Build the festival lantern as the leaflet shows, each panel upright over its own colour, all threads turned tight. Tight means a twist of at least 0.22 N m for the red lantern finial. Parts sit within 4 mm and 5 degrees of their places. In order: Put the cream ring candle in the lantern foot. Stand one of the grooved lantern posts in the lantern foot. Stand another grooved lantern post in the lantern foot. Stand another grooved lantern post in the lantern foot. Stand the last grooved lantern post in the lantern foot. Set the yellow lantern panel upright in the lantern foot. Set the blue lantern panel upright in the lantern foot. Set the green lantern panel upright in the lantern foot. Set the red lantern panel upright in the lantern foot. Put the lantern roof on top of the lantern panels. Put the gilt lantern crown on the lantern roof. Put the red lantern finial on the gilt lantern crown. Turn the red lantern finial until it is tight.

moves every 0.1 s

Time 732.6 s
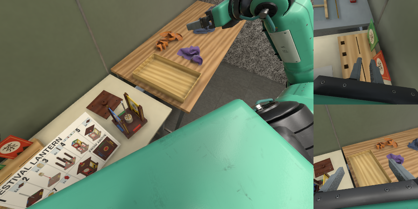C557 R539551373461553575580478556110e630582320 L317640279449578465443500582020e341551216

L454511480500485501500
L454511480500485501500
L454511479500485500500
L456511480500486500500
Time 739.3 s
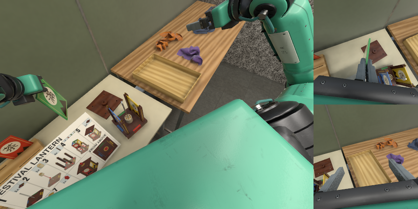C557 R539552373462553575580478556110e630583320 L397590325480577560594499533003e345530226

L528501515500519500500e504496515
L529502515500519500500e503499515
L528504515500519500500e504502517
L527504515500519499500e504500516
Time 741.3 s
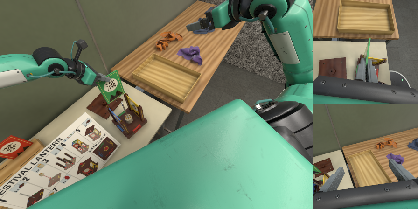C557 R539552373462553575580478556110e630583319 L445607353545577544571499429003e358539262

hold
hold
L499499497
L498499497
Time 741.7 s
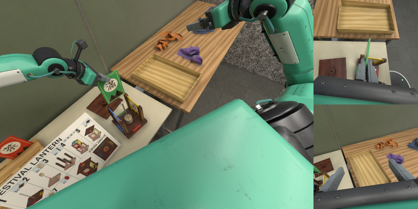C557 R539552373461553575580478556110e630583319 L444607353545577544571499429003e358539262

hold
hold
hold
L498505500501500500500
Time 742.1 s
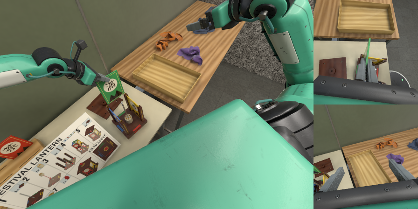C557 R539552373461553575580478556110e630583319 L444607353545577544571499429003e358539262

L496512501502500500500e500505501
L497514500
L498512499
L500506499
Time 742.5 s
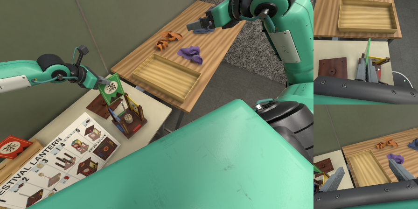C557 R539552373461553575580478556110e630582319 L443612353545577545571500429003e358540262

L500501498
hold
hold
L499501498
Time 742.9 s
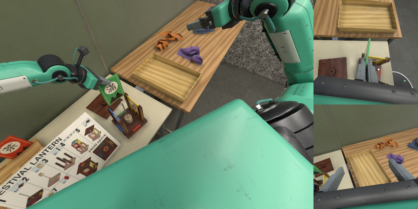C557 R539552373461553575580478556110e630582319 L443613353545577545571500429003e358541262

L499504498500499500500
L500507498
L500509498
L500506498
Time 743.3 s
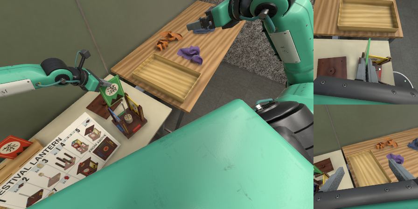C557 R539552373461553575580478556110e630582319 L443616353545577546571500430003e358542263

hold
hold
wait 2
L499511499
L499524499
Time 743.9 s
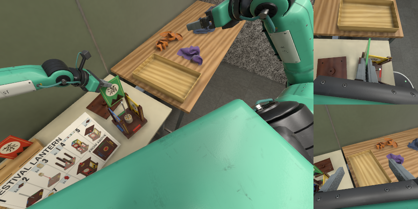C557 R539552373461553575580478556110e630582319 L443618353545577546571500430003e358544263

L500533499
L500537499e504520508
L500539499e504521508
L500538499e504523506
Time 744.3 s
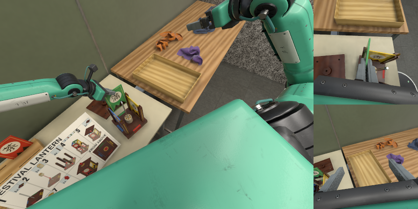C557 R539552373462553575580478556110e630583319 L443635353545577545571500430003e359553266

L499539499e505524506
L499538499e506525506
L499533499e506522505
L500527499e506519505
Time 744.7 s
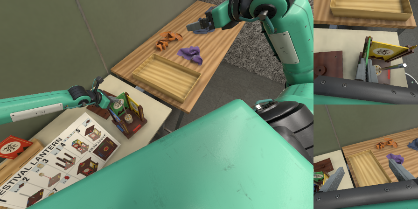C557 R539552373461553575580478556110e630583319 L443652353545577545571500430003e362563269

L500518499e504512503
L500511499e502508501
L500504499e502503502
L500502499
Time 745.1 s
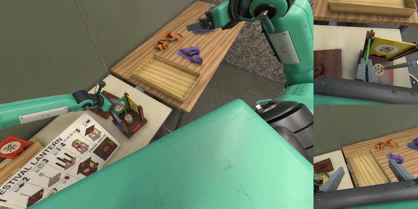C557 R539552373461553575580478556110e630583320 L443657353545577545571500430003e363566270

hold
hold
L500502500500500500517
hold
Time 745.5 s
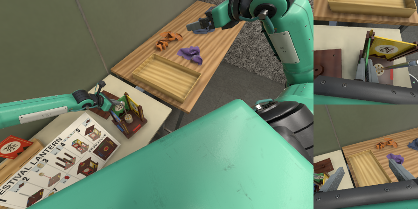C557 R539552373461553575580478556110e630583320 L443657353545577545571500430015e363566270

hold
L500499498
L499491496
L498478496
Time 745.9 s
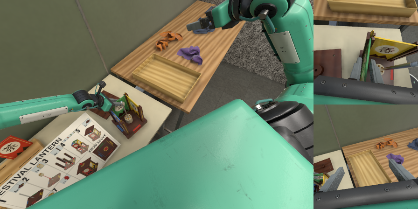C557 R539552373461553575580478556110e630583319 L443656353545577545571500429020e363566269

L493467495501499500500
L486461492500497500500e488474487
L474463489499496500500
L462472486499496500500
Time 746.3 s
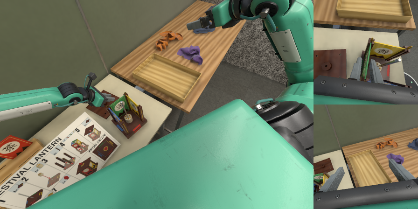C557 R539551373461553575580478556110e630582319 L438642351543577547573500432020e357555263

L454481484500497500500
L451488482500498500500e481493463
L451492481e483498462
L450495481e484503460
